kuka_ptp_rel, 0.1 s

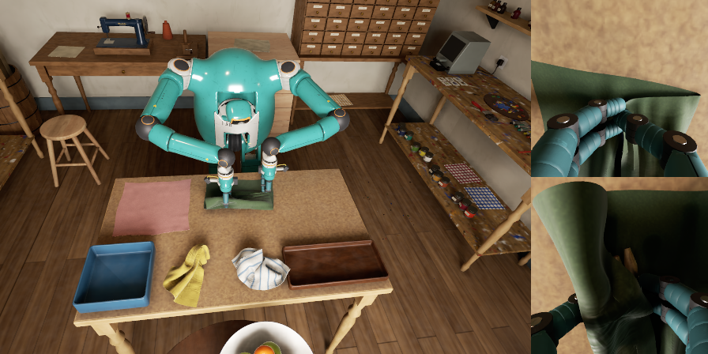R joints 79 37 -78 94 80 -80 -104, 439 -62 22, -1 0 -100, -100 6 1, 36, tips 0 -24 145, 12 27 146, -12 31 147. L joints 76 48 -77 109 -102 80 78, 396 110 34, 0 -2 -100, 100 1 0, 0, tips 0 3 144, 12 -2 146, -12 -3 145. Torso joints 487. Base. Camera 1316 -81 1000, -71 14 -69, 13 99 7

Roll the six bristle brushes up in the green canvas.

R: GRIP(46.7)
R: SET_thumb({thumb_x 0.0, thumb_y -1.5, thumb_z 0.0})
L: PTP_REL {A1 -0.14, A2 0.02, A3 -0.08, A4 0.42, A5 -0.22, A6 -0.02, A7 0.39}
L: GRIP(0.2)
